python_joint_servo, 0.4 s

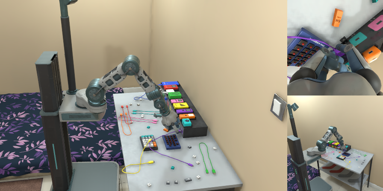R joints 60 -54 43 108 -10 1 -14, 639 -142 44, 47 12 -87, 86 15 49, 0, tips 0 21 128, 16 0 162, 0 -19 96, -13 0 161. Torso joints 589. Base. Camera 322 -1707 1115, 6 89 -46, 100 -6 2
arm.servo_j([1.047, -0.938, 0.754, 1.893, -0.168, 0.010, -0.251])
arm.gripper.move(0.000)
arm.move_thumb(0.000, 0.021, 0.128)
arm.move_index(0.016, 0.000, 0.162)
arm.move_middle(0.000, -0.019, 0.096)
arm.move_ring(-0.013, 0.000, 0.161)
torso.move(0.589)
base.move(0.000, 0.000, 0.000)

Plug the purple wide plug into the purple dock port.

arm.servo_j([1.035, -0.929, 0.763, 1.875, -0.167, 0.019, -0.248])
arm.move_thumb(0.000, 0.027, 0.122)
arm.move_index(0.000, 0.000, 0.155)
arm.move_middle(0.000, -0.023, 0.098)
arm.move_ring(0.002, 0.000, 0.153)
